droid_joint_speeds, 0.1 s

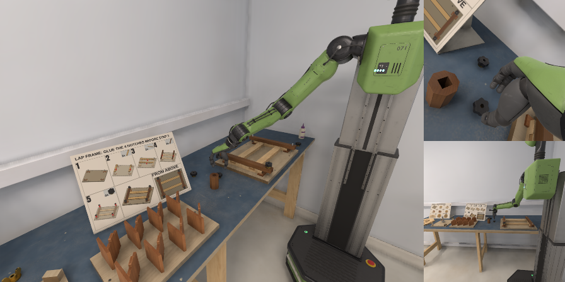R joints 9 37 66 -67 75, 440 -556 75, 0 -1 -100, 20 -98 1, 49, tips 15 15 125, 24 79 125, 6 79 126, -10 40 66. Torso joints 885. Base. Camera 1120 -4 567, -70 -61 -37, -65 76 -3

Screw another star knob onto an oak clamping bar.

[0.02, 0.00, -0.03, 0.02, -0.01, 0.49, 0.000, 0.000, 0.000, 0.000, 0.000, 0.000, 0.000, 0.000, 0.000, 0.000, 0.000, 0.000, 0.000, 0.000, 0.000, 0.00]
